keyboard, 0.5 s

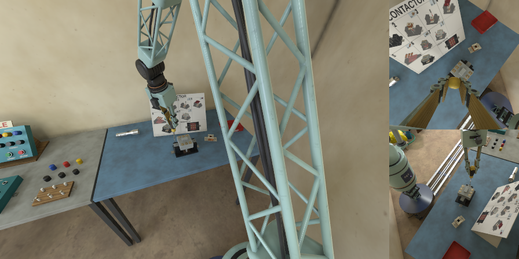R -130 478 683, 14 96 22, 80 3 -60, 31. Base. Head -20 38. Camera 725, 0 61 79, 100 0 0

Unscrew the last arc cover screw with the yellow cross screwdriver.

> d1 w2 e44 x31
